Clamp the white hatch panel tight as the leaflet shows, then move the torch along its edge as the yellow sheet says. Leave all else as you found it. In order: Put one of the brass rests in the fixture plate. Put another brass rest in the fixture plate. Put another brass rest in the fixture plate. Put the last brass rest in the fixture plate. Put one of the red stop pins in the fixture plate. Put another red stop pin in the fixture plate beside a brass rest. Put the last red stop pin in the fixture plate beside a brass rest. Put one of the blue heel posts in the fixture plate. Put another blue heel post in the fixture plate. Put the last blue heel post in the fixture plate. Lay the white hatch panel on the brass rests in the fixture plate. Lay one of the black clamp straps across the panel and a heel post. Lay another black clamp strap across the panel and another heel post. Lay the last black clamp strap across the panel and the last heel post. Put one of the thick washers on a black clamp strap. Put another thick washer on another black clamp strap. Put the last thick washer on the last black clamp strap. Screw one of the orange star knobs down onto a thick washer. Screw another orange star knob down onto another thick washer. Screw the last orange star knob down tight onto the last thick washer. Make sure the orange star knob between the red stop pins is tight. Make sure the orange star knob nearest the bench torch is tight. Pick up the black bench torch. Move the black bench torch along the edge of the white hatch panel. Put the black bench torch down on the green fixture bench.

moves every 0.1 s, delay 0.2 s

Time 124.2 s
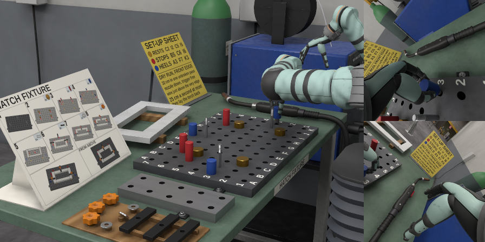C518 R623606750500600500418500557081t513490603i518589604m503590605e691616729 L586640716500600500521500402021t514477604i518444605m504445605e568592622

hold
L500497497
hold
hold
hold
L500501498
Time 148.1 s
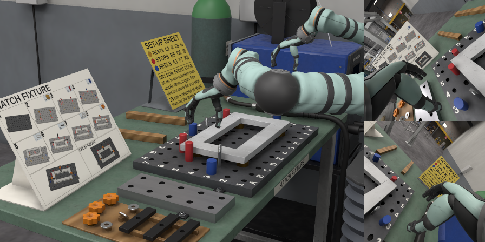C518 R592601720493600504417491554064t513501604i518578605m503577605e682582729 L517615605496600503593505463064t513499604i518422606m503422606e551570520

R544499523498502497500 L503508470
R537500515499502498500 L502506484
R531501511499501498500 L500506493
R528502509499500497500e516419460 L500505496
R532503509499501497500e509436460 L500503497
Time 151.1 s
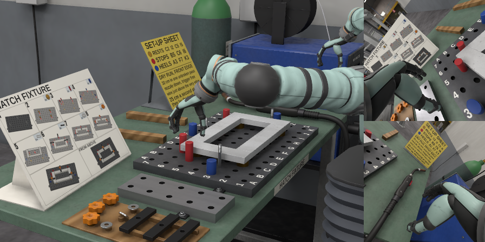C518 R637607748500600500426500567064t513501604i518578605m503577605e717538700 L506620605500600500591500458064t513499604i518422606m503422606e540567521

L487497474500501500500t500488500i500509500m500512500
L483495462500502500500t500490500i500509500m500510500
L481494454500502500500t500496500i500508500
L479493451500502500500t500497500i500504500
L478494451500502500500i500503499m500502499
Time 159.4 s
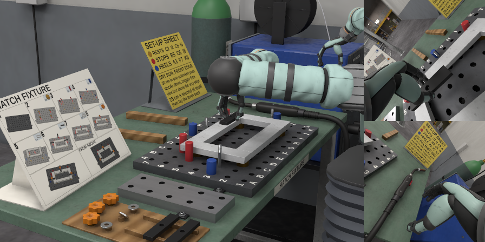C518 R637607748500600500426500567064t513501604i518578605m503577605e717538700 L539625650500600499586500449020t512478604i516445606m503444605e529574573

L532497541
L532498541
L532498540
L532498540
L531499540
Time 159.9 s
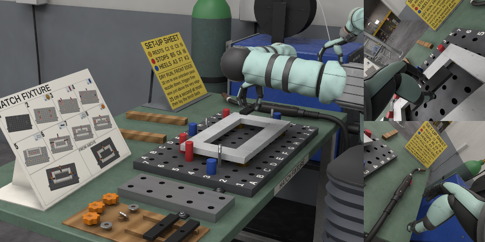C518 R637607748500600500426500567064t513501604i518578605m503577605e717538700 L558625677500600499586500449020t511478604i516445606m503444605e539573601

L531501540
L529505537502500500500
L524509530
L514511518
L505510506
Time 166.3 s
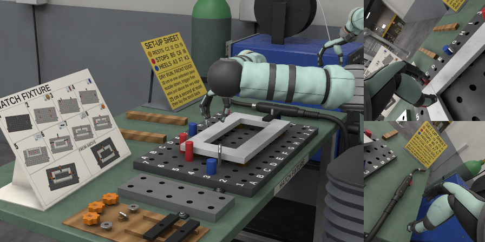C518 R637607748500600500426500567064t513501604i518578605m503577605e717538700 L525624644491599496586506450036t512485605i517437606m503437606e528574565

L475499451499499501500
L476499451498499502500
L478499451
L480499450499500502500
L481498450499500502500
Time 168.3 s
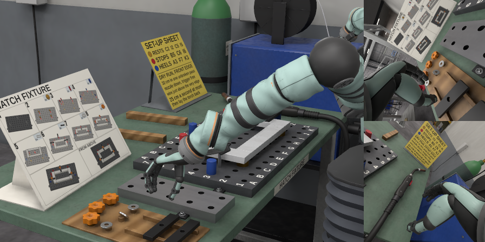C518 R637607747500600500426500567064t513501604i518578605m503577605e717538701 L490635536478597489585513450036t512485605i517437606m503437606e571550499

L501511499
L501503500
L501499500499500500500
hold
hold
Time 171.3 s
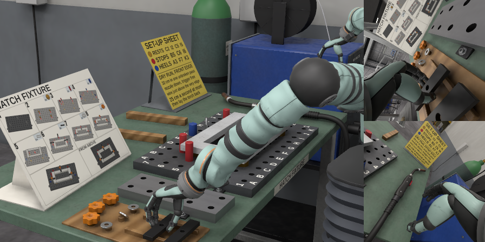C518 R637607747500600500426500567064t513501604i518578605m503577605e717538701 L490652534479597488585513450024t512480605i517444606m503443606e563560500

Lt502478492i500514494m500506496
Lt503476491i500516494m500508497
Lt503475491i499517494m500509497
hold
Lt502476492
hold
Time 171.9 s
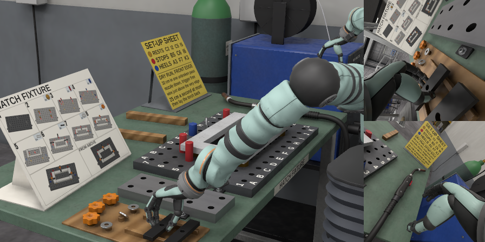C518 R637607747500600500426500567064t513501604i518578605m503577605e717538700 L490652534479597488585513450021t513478604i518445605m503444605e563560500

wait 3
L501497500
L501492499
L501485500
L501474502
L502463505
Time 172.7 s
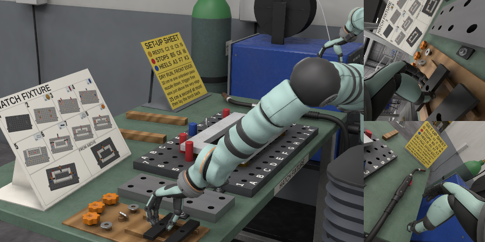C518 R637607747500600500426500567064t513501604i518578605m503577605e717538701 L490651534479597488585513450021t512478604i517446605m503445605e564559500

L505457515
L507457526
L508466532500501500500
L508477533500503500500
L507485528501509500500
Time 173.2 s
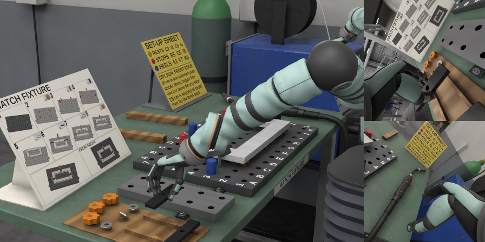C518 R637606747500600500426500567064t513501604i518578605m503577605e717538700 L492633540479597488585513450021t512478604i517446605m503445605e571551499

L506490524501514500500
L507493525501516500500
L508495529501517500500
L510496537501517500500
L511497545500516500500
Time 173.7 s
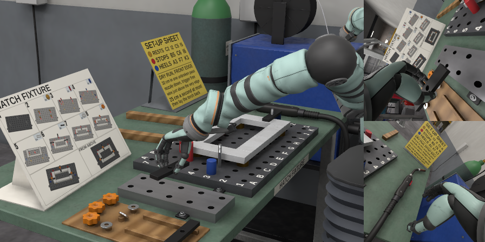C518 R637607747500600500426500567064t513501604i518578605m503577605e717538700 L495625556477597492574513434021t512478604i517446605m503445605e569549501

L512498549500516500500
L512498550501516500500
L512497550501516501500
L513498550501516501500
L513498550501516500500
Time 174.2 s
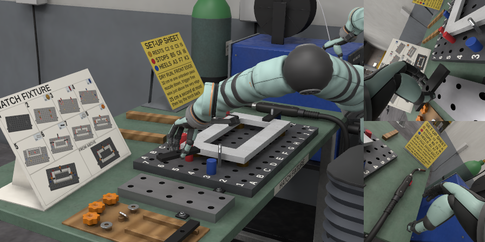C518 R637607748500600500426500567064t513501604i518578605m503577605e717538700 L500625578476597499553512416021t512478604i517446605m503445605e559555505

L512498550500516500500e471518525
L512497551500516500500
L513497551501516500500
L512498550501516500500
L512497550501516501500
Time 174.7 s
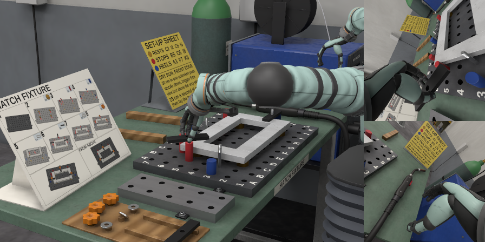C518 R637607747500600500426500567064t513501604i518578605m503577605e717538700 L506625610477597508522513403021t512478604i517446605m503445605e544566517

L512497550501515500500
L512498550501515500500
L512498549501516501500
L511498547501516501500e489511545
L510498542501516500500
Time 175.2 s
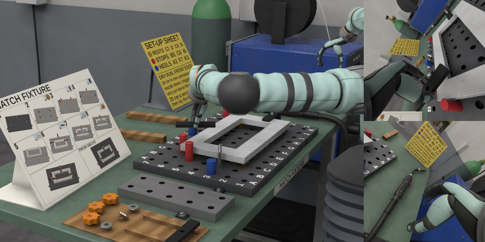C518 R637607748500600500426500567064t513501604i518578605m503577605e717538700 L513625638481597515492513401021t512478604i517446605m503445605e531576538

L509498535500516500500
L506498528500516500500
L505499524501516500500
L506500525501512501500
L507501528501507501500
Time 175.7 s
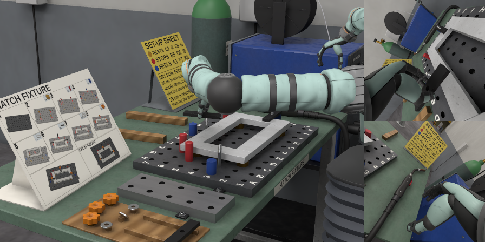C518 R637607748500600500426500567064t513501604i518578605m503577605e717537700 L518625661487597520462513409021t512478604i517446605m503445605e528582560

L508505532501504500500
L509508533
L506510522t501475491
L503510509
L501505500
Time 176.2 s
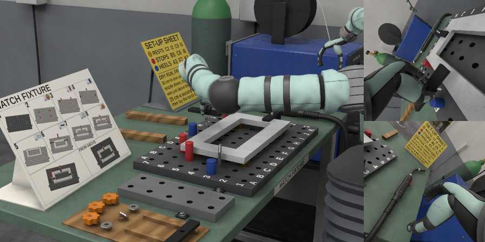C518 R637607748500600500426500567064t513501604i518578605m503577605e717537700 L521628678490597522449514415021t512478604i517446605m503445605e530588579

hold
hold
hold
L501498500498498502500
L502499500497496504500
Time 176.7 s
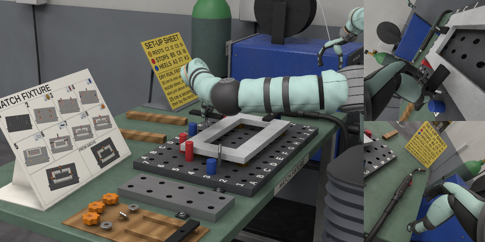C518 R637607748500600500426500567064t513501604i518578605m503577605e717537700 L522632681489597523449514415020t511478604i517446605m503445605e531590582

L502501499
L501502499
L501505498
L501507498
L500509499
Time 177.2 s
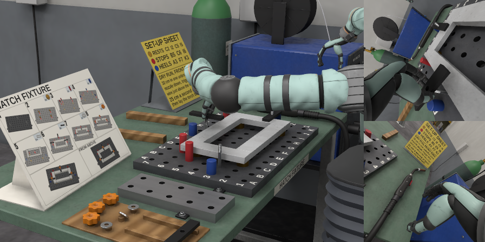C518 R637607748500600500426500567064t513501604i518578605m503577605e717537700 L522633681485597520452510413020t511478604i517446605m503445605e531589582

L500511499
L501510498e501504503
L501507498
hold
hold
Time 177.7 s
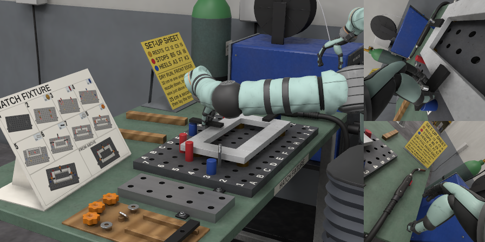C518 R637607748500600500426500567064t513501604i518578605m503577605e717537700 L522639681485597519452510413021t511478604i517446605m503445605e532592583

Lt504475491i500515495m501508497
hold
L500498499
hold
Lt501487497i500508498m500504499
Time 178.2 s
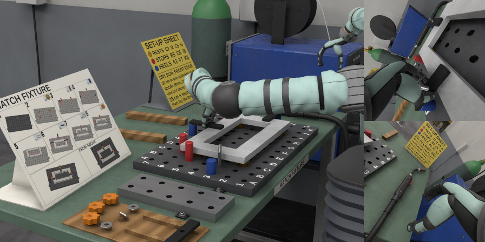C518 R637607748500600500426500567064t513501604i518578605m503577605e717537700 L522640681485597520452510413021t512478604i518446605m504445605e532592582

Lt499500500i499500500m499500500
Lt500501500i500499500m500499500
L501499498t500501500i500498500m500498500
Lt500501500i500498500m500498500
Lt500502500i500497500m500497500
Lt500506500i500493500m500494500
Lt501505500i500494500
Lt501503500
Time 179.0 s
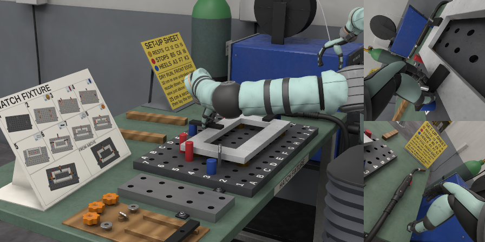C518 R637607748500600500426500567064t513501604i518578605m503577605e717537700 L522640681485597520452510413026t512481605i518443606m503442606e532592583

Lt501500500
Lt500499500
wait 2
L500498499
L500495499
L500489499
L501480498
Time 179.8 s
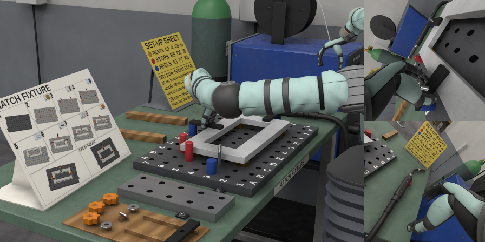C518 R637607748500600500426500567064t513501604i518578605m503577605e717537700 L522640681485597520452510413036t513485605i518437606m503437606e532592583

L501472498
L500471493
L498476482
L497483471
L495489463
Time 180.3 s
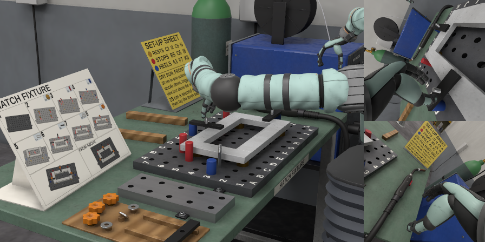C518 R637607748500600500426500567064t513501604i518578605m503577605e717537700 L522630680485597520452510413036t513485605i518437606m503437606e531586581

L495494463499496500500e495490466
L496496469498489499500
L497497472498485499500
L498498470499484499500
L497498464499484499500
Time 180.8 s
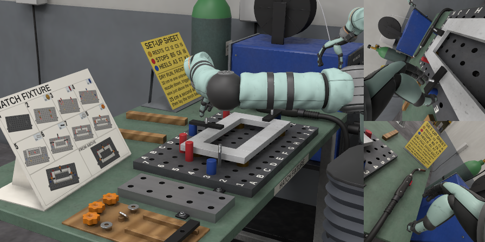C518 R637607747500600500426500567064t513501604i518578605m503577605e717538700 L520625663483597518460510409036t513485605i518437606m503437606e528580564

L495498456499484499500
L494499451498485499500
L494499448498485499500
L493499447498485499500
L493499448498485499500
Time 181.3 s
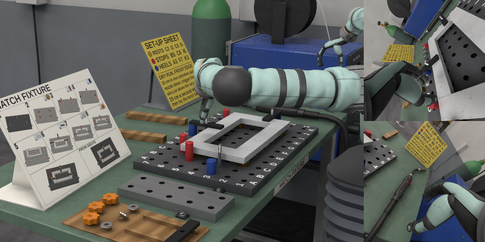C518 R637607748500600500426500567064t513501604i518578605m503577605e717538700 L517624642480597510489508401036t513485605i518437606m503437606e530573543

L494499448498485499500
L494499447498485499500
L493499447499485500500
L493499447499485500500
L493499447498485499500
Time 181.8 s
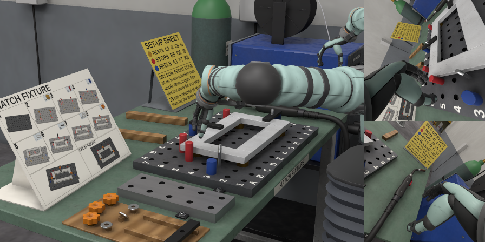C518 R637607748500600500426500567064t513501604i518578605m503577605e717538700 L514624613480598502518506402036t513485605i518437606m503437606e542565519

L493499448498485499500
L493499448498485499500
L493498448498485499500
L494498448498485499500
L494499447498485499500e529489487
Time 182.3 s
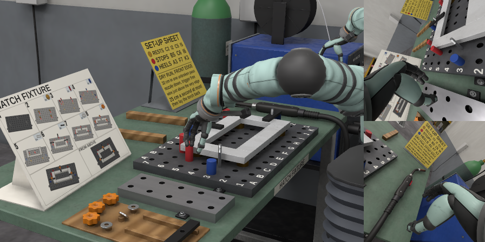C518 R637607747500600500426500567064t513501604i518578605m503577605e717538700 L509624584481598495546504411036t513485605i518437606m503437606e559556504

L493499449498485500500
L494500452498485500500
L495501459499484499500
L495501466499483499500
L496502471498484500500
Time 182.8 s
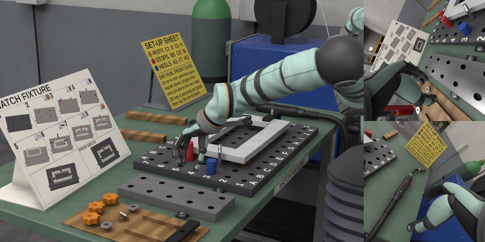C518 R637607747500600500426500567064t513501604i518578605m503577605e717538701 L506624558484598488567501426036t513485605i518437606m503437606e575549498

L497504473498486500500
L497509471499490500500
L496516465e502502498
L496524466e497506498
L497532474
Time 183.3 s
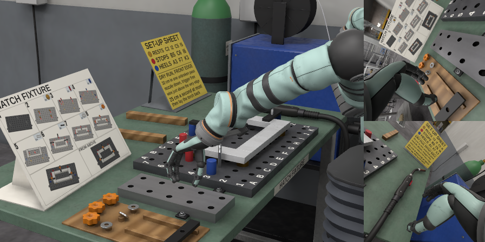C518 R637607748500600500426500567064t513501604i518578605m503577605e717538701 L504628538490598482586499449036t513485605i518437606m503437606e579546498

L499531485
L500521494
L501510498
L502503499
hold
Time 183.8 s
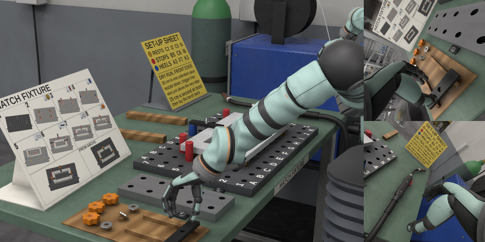C518 R637607747500600500426500567064t513501604i518578605m503577605e717538701 L502643527490598482586499449036t513485605i518437606m503437606e575551497

L501498500
hold
L500500500
L500503500
L500508500
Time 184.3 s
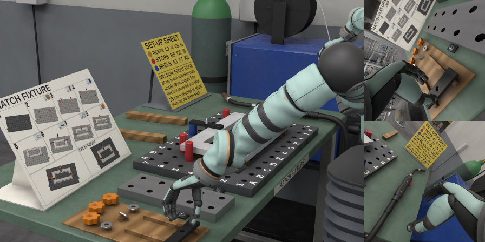C518 R637607747500600500426500567064t513501604i518578605m503577605e717538701 L502644527490598482586499449036t513485605i518437606m503437606e574552497

L501514500499500500500
L501515500
L501510499
L501505500
hold
